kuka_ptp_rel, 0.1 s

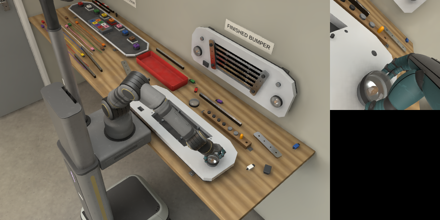R joints 91 30 23 107 40 31 -90, 296 -390 84, 0 0 -100, 97 -25 0, 53, tips 13 6 104, 20 72 106, 5 72 105. Torso joints 571. Base. Camera -357 -882 1162, 44 56 -70, 79 -62 0

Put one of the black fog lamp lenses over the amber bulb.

PTP_REL {A1 0.10, A2 0.28, A3 0.11, A4 0.11, A5 0.15, A6 -0.31, A7 -0.35}
GRIP(38.1)
